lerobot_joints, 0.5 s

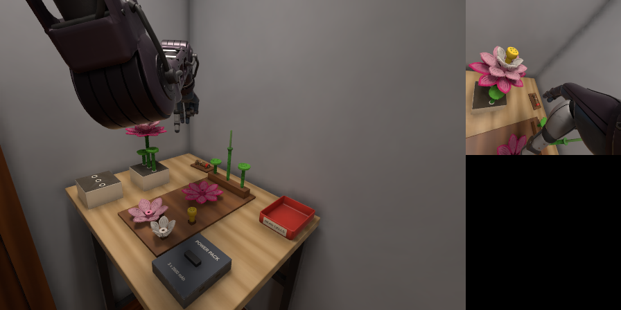R joints 9 16 -2 96 14 -67 4, 503 -224 227, 0 0 -100, 100 0 0, 81, tips 13 -11 103, 20 89 104, 5 90 105, -9 34 55, -18 32 50. Torso joints 930. Base. Camera -122 -363 402, 92 -2 -38, 1 -100 7
{"j1.pos": 8.5, "j2.pos": 15.7, "j3.pos": -2.0, "j4.pos": 96.1, "j5.pos": 14.0, "j6.pos": -66.9, "j7.pos": 3.9, "grip.pos": 100, "thumb_x.pos": 12.6, "thumb_y.pos": -10.6, "thumb_z.pos": 103.2, "index_x.pos": 19.8, "index_y.pos": 88.9, "index_z.pos": 104.3, "middle_x.pos": 5.2, "middle_y.pos": 89.6, "middle_z.pos": 105.3, "ring_x.pos": -8.5, "ring_y.pos": 34.0, "ring_z.pos": 55.4, "little_x.pos": -17.9, "little_y.pos": 32.5, "little_z.pos": 50.5, "t1.pos": 930.2, "forward.pos": 0.0, "left.pos": 0.0, "turn_left.pos": 0.0}

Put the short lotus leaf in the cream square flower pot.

{"j1.pos": 8.8, "j2.pos": 15.6, "j3.pos": -2.1, "j4.pos": 95.6, "j5.pos": 13.8, "j6.pos": -66.8, "j7.pos": 3.9, "grip.pos": 100, "thumb_x.pos": 12.5, "thumb_y.pos": -10.3, "thumb_z.pos": 103.3, "index_x.pos": 19.9, "index_y.pos": 89.0, "index_z.pos": 104.3, "middle_x.pos": 4.8, "middle_y.pos": 89.6, "middle_z.pos": 105.3, "ring_x.pos": -8.6, "ring_y.pos": 34.1, "ring_z.pos": 55.3, "little_x.pos": -17.6, "little_y.pos": 32.3, "little_z.pos": 50.5, "t1.pos": 930.2, "forward.pos": 11.8, "left.pos": 2.5, "turn_left.pos": -1.1}
